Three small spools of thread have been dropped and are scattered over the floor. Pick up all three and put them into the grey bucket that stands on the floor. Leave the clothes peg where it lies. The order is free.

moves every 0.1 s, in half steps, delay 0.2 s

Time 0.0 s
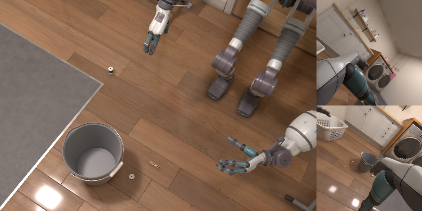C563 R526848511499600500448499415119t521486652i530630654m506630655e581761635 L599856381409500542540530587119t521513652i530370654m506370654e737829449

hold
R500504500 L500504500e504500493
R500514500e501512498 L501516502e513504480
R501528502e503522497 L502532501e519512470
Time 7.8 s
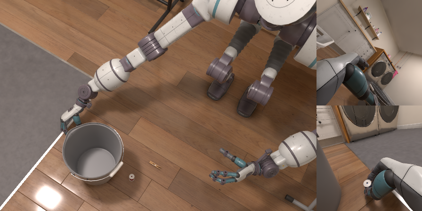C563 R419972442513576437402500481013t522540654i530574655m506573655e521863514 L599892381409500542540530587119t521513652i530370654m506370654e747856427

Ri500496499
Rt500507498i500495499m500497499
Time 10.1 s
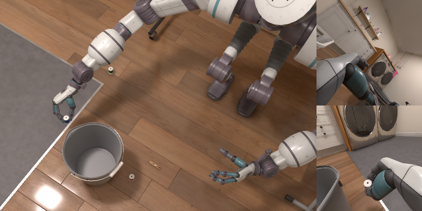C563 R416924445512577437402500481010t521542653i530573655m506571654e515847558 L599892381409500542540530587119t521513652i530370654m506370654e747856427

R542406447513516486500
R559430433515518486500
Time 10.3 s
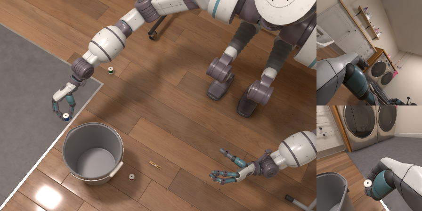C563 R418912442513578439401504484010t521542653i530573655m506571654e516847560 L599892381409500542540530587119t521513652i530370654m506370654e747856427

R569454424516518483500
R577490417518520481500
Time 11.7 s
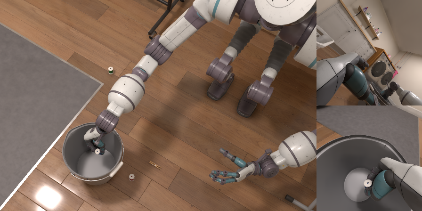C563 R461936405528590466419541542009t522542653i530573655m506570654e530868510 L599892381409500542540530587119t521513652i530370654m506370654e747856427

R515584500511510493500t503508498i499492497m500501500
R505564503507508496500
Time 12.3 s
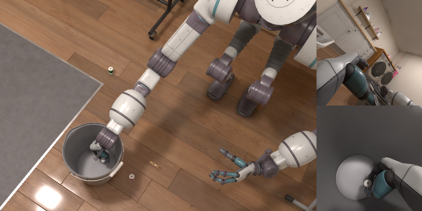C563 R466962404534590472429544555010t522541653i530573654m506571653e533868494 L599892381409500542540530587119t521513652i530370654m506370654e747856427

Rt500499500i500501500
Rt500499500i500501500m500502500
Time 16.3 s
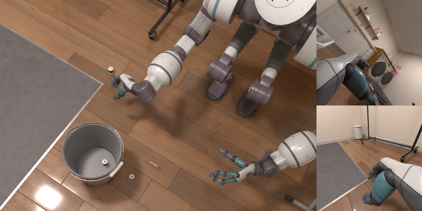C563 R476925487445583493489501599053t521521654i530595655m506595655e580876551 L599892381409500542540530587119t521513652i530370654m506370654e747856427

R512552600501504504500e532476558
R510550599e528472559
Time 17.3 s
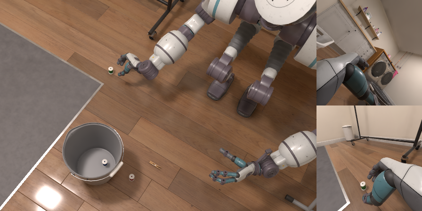C563 R480950539440580498496500600053t521521654i530595655m506595655e595864577 L599892381409500542540530587119t521513652i530370654m506370654e747856427

R493520519
hold
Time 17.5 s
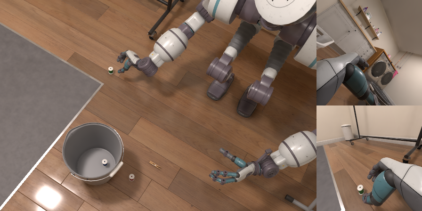C563 R479954545440580498496500600053t521521654i530595655m506595655e595863578 L599892381409500542540530587119t521513652i530370654m506370654e747856427

hold
hold
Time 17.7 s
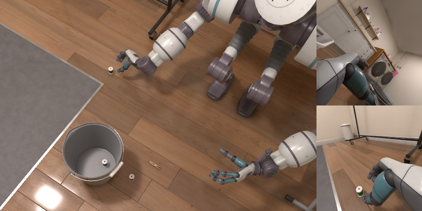C563 R478956548440580498496500600053t521521654i530595655m506595655e595863578 L599892381409500542540530587119t521513652i530370654m506370654e747856427

hold
hold
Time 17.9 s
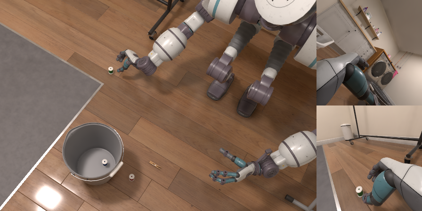C563 R478957548440580498496500600053t521521654i530595655m506595655e595863578 L599892381409500542540530587119t521513652i530370654m506370654e747856427

hold
R499500498
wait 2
R486516504
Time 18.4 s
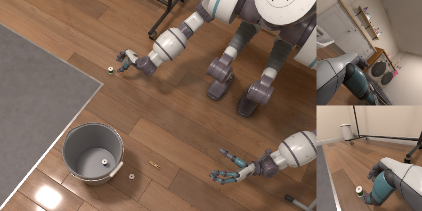C563 R478957548440580498496500600053t521521654i530595655m506595655e595863578 L599892381409500542540530587119t521513652i530370654m506370654e747856427

R472532505
R460548504e481526460
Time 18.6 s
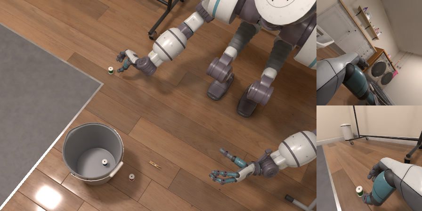C563 R478957548440580498496500600053t521521654i530595655m506595655e595863578 L599892381409500542540530587119t521513652i530370654m506370654e747856427

R459552503e482532449
R465548499e476526457
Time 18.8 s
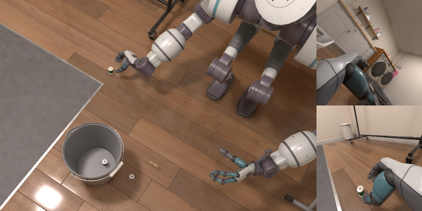C563 R475960548440580498496500600053t521521654i530595655m506595655e592864576 L599892381409500542540530587119t521513652i530370654m506370654e747856427

R471540499t500505500i500497500m500498500e471514470
R479528499t500508500i500494500m500495500
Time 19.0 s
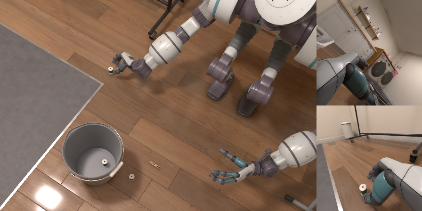C563 R471965548440580498496500600053t521521654i530595655m506595655e590868571 L599892381409500542540530587119t521513652i530370654m506370654e747856427

R487518499t500511500i500491500m500491500
R494508500t500511500i500489500m500490500
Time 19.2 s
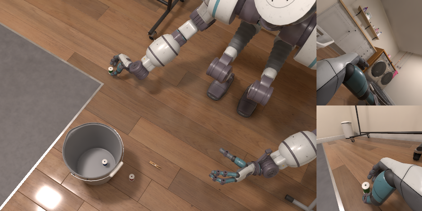C563 R468970549440580498496500600052t521522654i530595655m506595655e587870568 L599892381409500542540530587119t521513652i530370654m506370654e747856427

Rt500512500i500489500m500489500
Rt500511500i500489500m500488500
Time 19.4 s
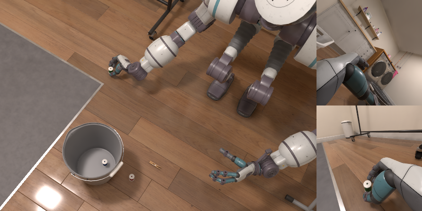C563 R466972548440580498496500600041t521529654i530590655m506590655e585870566 L599892381409500542540530587119t521513652i530370654m506370654e747856427

Rt500510500i500492500m500487500
Rt500504500i500493500m500492500
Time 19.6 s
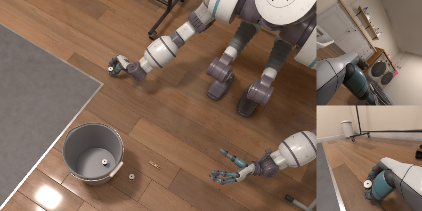C563 R466972549440580498497499600028t521535654i530582655m506585655e585870566 L599892381409500542540530587119t521513652i530370654m506370654e747856427

Ri500497499m500494499
Rt500503499i500497499m500498499
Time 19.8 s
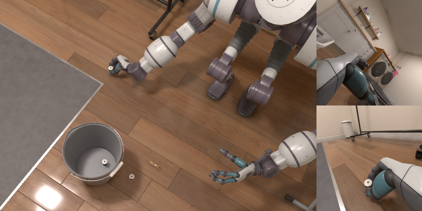C563 R466972549440580498497499600015t521542654i530577655m506578655e585870566 L599892381409500542540530587119t521513652i530370654m506370654e747856427

Rt501508497i500496498
Rt501511496i500494498m500497498
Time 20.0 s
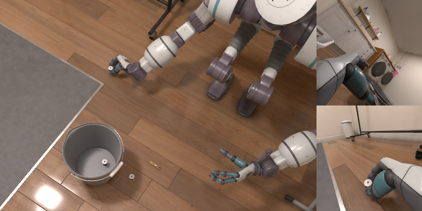C563 R466972549440580498497499600013t521542654i530575655m506575655e585870566 L599892381409500542540530587119t521513652i530370654m506370654e747856427

R500502500t501511497i500493498
hold
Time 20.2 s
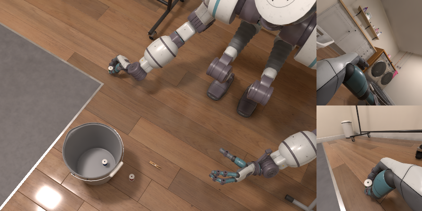C563 R466972549440580498497499600012t521542654i530575655m506575655e585870566 L599892381409500542540530587119t521513652i530370654m506370654e747856427

hold
R499484490
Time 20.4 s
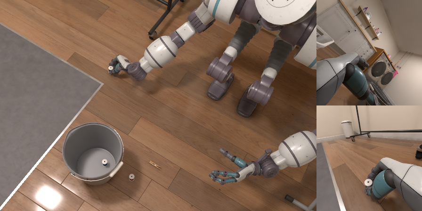C563 R466972548440580498497499600011t521543653i530575655m506576655e585870566 L599892381409500542540530587119t521513652i530370654m506370654e747856427

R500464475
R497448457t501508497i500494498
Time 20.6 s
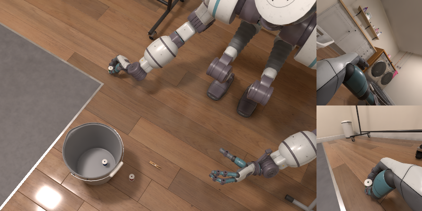C563 R466972548440580498497500600011t521543653i530574655m506576655e585870566 L599892381409500542540530587119t521513652i530370654m506370654e747856427

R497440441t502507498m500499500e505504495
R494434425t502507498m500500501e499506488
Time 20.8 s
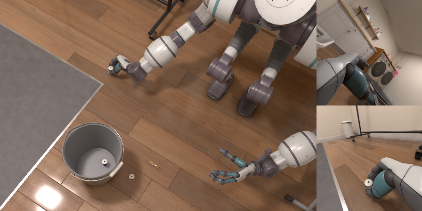C563 R466969546440580498496500600009t521544653i530574655m506573654e586870566 L599892381409500542540530587119t521513652i530370654m506370654e747856427

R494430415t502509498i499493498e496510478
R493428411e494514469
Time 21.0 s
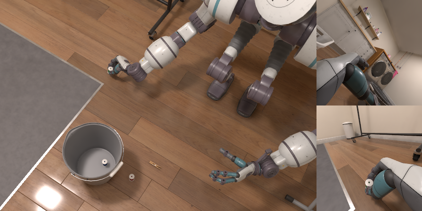C563 R465963540440580498497500600009t520544653i530574655m506573653e587871565 L599892381409500542540530587119t521513652i530370654m506370654e747856427

R490428409e491516465
R490430409i500492498e485516460
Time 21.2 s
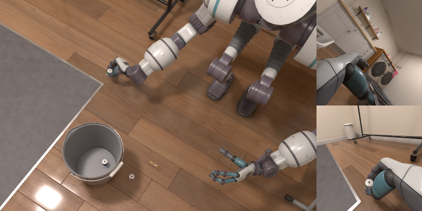C563 R465955532441580498496500600009t520544653i530574655m506573654e586871563 L599892381409500542540530587119t521513652i530370654m506370654e747856427

R492432407t503509497e482518457
R492432407e479518454
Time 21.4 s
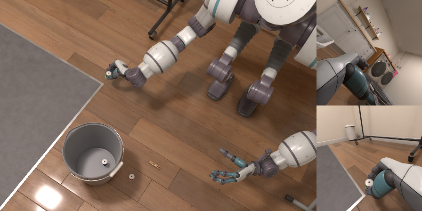C563 R464948523441580498497500600009t520545653i530575655m506573654e585873560 L599892381409500542540530587119t521513652i530370654m506370654e747856427

R492432407e476518448
R492432407e473516445
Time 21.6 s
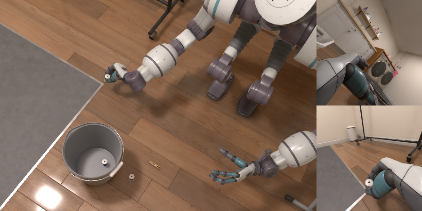C563 R464942516441580498496500600009t520545653i530575655m506573654e584875555 L599892381409500542540530587119t521513652i530370654m506370654e747856427

R492434407e472514441
R491436405e468514436
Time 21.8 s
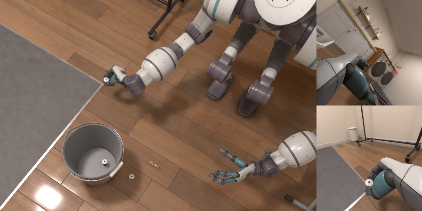C563 R463933503441580498496500600009t521545653i530575655m506573654e581877550 L599892381409500542540530587119t521513652i530370654m506370654e747857427

R491436405500498500500t503507498e466512435
R491436405499494496500t503506499i499493498m500501500e463510439
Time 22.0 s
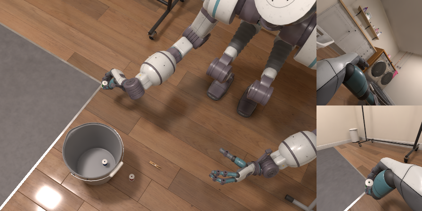C563 R462926494441580498496500600009t521545653i530575655m506573654e578878544 L599892381409500542540530587119t521513652i530370654m506370654e747856427

R491438405498490492500i499494498e460506442
R491440403497484490500e456502445
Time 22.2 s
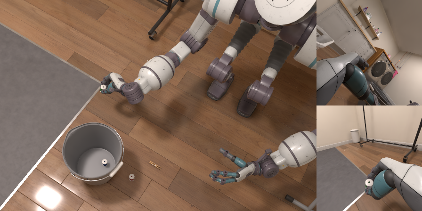C563 R461920484441580498496500600009t521544653i530575655m506573654e575880537 L599892381409500542540530587119t521513652i530370654m506370654e747856427

R489442404499480488500t503505499i500495499e455498446
R489444404498478486500t502504499i500496499e452496444
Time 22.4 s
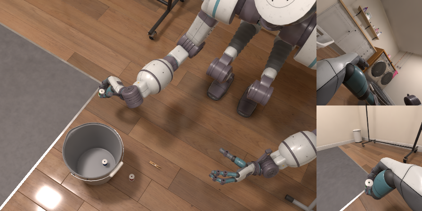C563 R460913474443582496493500600010t521544653i530574655m506573654e570880531 L599892381409500542540530587119t521513652i530370654m506370654e747857427

R488448402498476484500e450494443
R489456397497474482500e451492441
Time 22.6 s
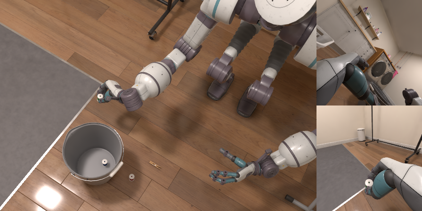C563 R459907464447584491486501599010t521544653i530575655m506573654e566880526 L599892381409500542540530587119t521513652i530370654m506370654e747856427

R488464393497474482500e452488436
R490478391495472483500t502506498i499495498e455488433
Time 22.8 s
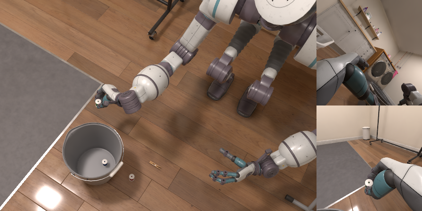C563 R458902453452587487478503598010t521543653i530575655m506574654e560880520 L599892381409500542540530587119t521513652i530370654m506370654e747856427

R490494391495470481500t502507498i499494498m500499500e460486436
R491522397497470480500t502508498e470488442
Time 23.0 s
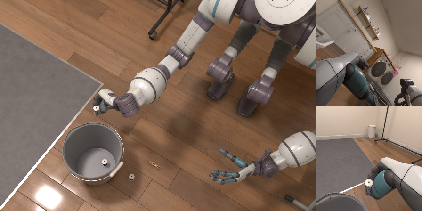C563 R457898442459590482469505595010t521543653i530575655m506574654e555879513 L599892381409500542540530587119t521513652i530370654m506370654e747856427

R491546405497470480500t502509498i500493498m500499499e476488450
R496574422497470480500m500499499e487492468
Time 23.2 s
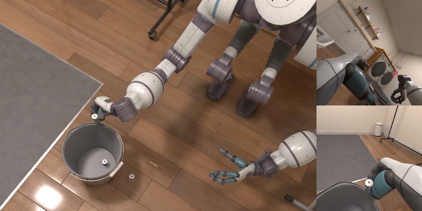C563 R457898430468592477460509591010t521544653i530575655m506573654e551877506 L599892381409500542540530587119t521513652i530370654m506370654e747857427

R496592439495470481500t502509497i500492497e491494482
R497606457495470481500e495496495
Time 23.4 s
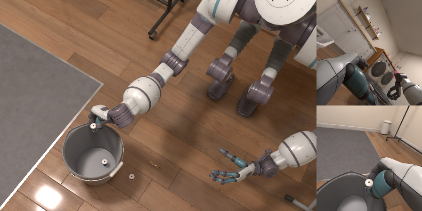C563 R456902420477594474452512587009t521544653i529575655m506573654e548876500 L599892381409500542540530587119t521513652i530370654m506370654e747856427

R498612468495472481500e492498500
R499614480495474483500e492498502
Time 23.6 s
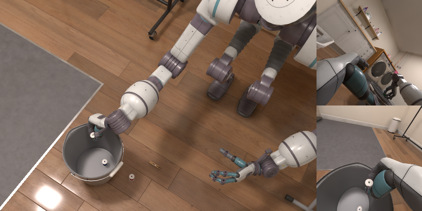C563 R456911413487595471444517581009t521544653i530575655m506572653e547875497 L599892381409500542540530587119t521513652i530370654m506370654e747856427

R498616486496476485500e490496503
R496616493496476485500
